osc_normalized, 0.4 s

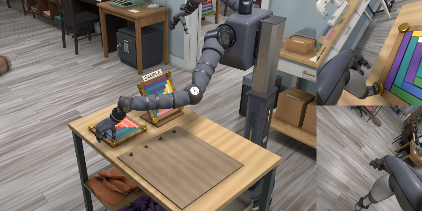R 436 50 342, 0 0 -100, 100 0 0, 96, tips 15 -12 123, 21 106 124, 4 106 125, -13 107 122, -28 104 102. L 277 817 43, 1 1 -100, -71 -71 -1, 29, tips 13 -16 124, 15 -77 126, 6 -43 74, -10 -40 66, -21 -39 60. Base. Camera -773 1639 992, 57 -65 -51, -76 -65 -2

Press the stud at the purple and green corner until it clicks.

[0.000, -0.006, 0.000, 0.000, 0.000, 0.000, -1.00, 0.000, 0.000, 0.000, 0.000, 0.000, 0.000, 0.000, 0.000, 0.000, 0.000, 0.000, 0.000, 0.000, 0.000, 0.000, 0.008, -0.003, -0.060, 0.000, 0.000, 0.000, 0.40, 0.006, 0.002, 0.004, 0.000, 0.000, 0.000, 0.000, 0.000, 0.000, 0.000, 0.000, 0.000, 0.000, 0.000, 0.000, 0.000, 0.000, 0.000]
